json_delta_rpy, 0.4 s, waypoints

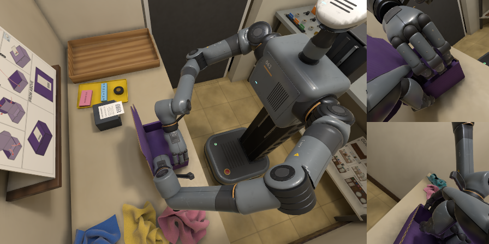R 524 95 87, -1 17 -98, -5 98 17, 31, tips 17 23 124, 26 70 124, 6 71 125, -15 71 120. L 599 123 37, 0 4 -100, -3 100 4, 11, tips 16 -32 124, 25 -59 125, 6 -59 124, -13 -56 121. Base. Camera 617 345 857, -17 -46 -87, -96 29 4

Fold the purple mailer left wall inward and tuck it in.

{"right": {"position": {"x": -0.6, "y": -0.5, "z": -15.0}, "rotation": {"roll": -0.1, "pitch": 0.1, "yaw": 0.0}, "thumb": {"thumb_x": 0.1, "thumb_y": -0.1, "thumb_z": 0.2}, "index": {"index_x": -0.1, "index_y": 0.2, "index_z": 0.1}, "middle": {"middle_x": 0.0, "middle_y": -0.4, "middle_z": -1.2}, "ring": {"ring_x": -0.1, "ring_y": -0.1, "ring_z": 0.0}}, "left": {"position": {"x": 0.1, "y": 0.0, "z": -0.1}, "rotation": {"roll": 0.0, "pitch": 0.1, "yaw": 0.0}, "grip": 0.09, "thumb": {"thumb_x": 0.7, "thumb_y": -1.3, "thumb_z": -0.7}, "index": {"index_x": -0.1, "index_y": -0.1, "index_z": 0.0}, "middle": {"middle_x": 0.0, "middle_y": -0.1, "middle_z": 0.0}, "ring": {"ring_x": 0.0, "ring_y": 1.0, "ring_z": -0.4}}, "base": {"forward": 0.1, "left": 0.0, "turn_left": 0.0}}
